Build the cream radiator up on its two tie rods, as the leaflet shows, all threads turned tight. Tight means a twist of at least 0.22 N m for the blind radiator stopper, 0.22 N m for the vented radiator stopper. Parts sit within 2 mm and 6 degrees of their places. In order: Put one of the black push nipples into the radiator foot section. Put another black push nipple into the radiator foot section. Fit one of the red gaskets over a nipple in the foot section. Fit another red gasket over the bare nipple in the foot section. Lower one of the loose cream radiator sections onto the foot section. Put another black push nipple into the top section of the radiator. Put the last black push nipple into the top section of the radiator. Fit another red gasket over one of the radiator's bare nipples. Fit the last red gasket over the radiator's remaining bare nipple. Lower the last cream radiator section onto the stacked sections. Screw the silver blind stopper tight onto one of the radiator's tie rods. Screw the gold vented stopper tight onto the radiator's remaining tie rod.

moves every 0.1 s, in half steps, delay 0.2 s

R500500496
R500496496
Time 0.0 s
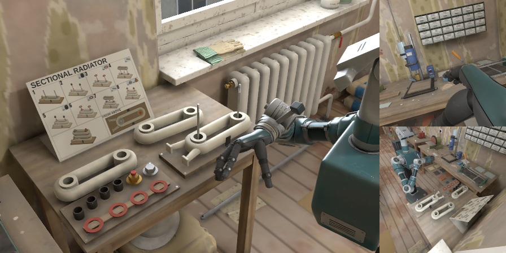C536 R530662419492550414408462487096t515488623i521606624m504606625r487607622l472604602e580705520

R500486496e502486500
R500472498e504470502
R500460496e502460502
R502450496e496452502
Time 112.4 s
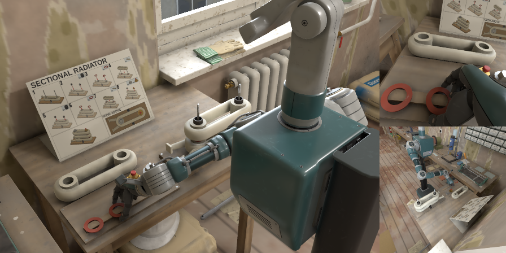C536 R441734464459589480457500590039t515506624i515578626m507543574r490540566l479539559e546679489

Ri500494500
Rt500504500i500497499
Rt500508500i500495499m500500498r500500498l500500498
R500498498m500500497r500500497
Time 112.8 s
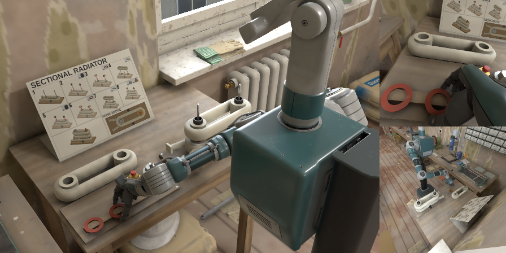C536 R441734464459589480457500590038t515505624i515574626m507543574r490540566l479539559e546679489

R500484498t500508500i501494499m500500497l501500497e495488508
R502468500m500500497r500500497
R511448511500502500500m500500497r500500497l501501498
R524436522500504500500m500500497l500500498
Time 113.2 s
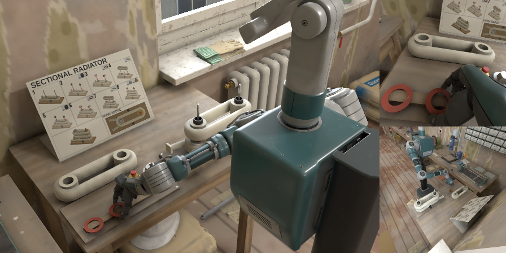C536 R441732464459589480457500590036t515507624i515574625m507543571r490540563l479539557e546678489

R539432541500508500500e533470540
R552440554500512498500m500501498r499501498l500501498e545468543
R560444564500514500500e557468542
R562448565500514500500e564470537
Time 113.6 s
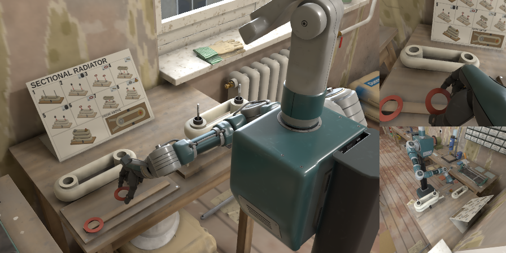C536 R448719471458589482461500592036t515507624i515574625m507543568r490540560l479540555e550673495

R563448565500514500500e564468535
R564450563500514498500e566466533
R562448565500514500500e564466527
R562448565500512500500e567464523
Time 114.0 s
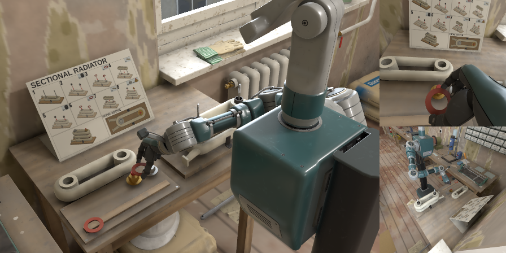C536 R461708486456589486470500596037t515507624i515574625m507544567r490541559l478541553e563667504

R562448565500512500500e565464519
R562448565500514500500e565462517
R562450565500514498500e565462513
R562448565502514498500e566460509
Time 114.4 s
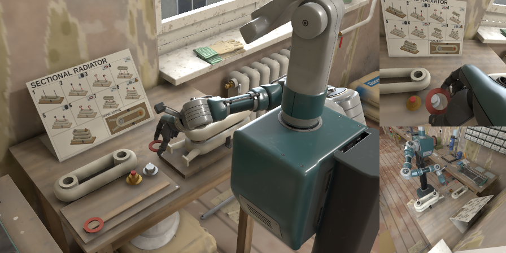C536 R474697500455589490480500598037t515507624i515574625m507544567r490541559l478541553e577659509

R563448565502514500500e568460505
R563452565500514500500
R563456567500514500500
R565464567500514500500
